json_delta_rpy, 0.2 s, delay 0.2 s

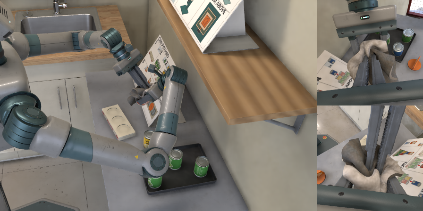R 597 -32 228, -16 60 -78, 89 43 15, 57. L 599 -44 280, 38 -56 -73, -90 -42 -14, 8. Base. Camera 7 -1086 1225, 40 64 -65, 87 -49 6

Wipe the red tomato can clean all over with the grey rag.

{"right": {"position": {"x": 0.0, "y": -0.6, "z": -0.4}, "rotation": {"roll": 0.2, "pitch": -0.4, "yaw": 0.4}, "grip": 0.37}, "left": {"position": {"x": -11.8, "y": 14.7, "z": 17.1}, "grip": 0.05}}
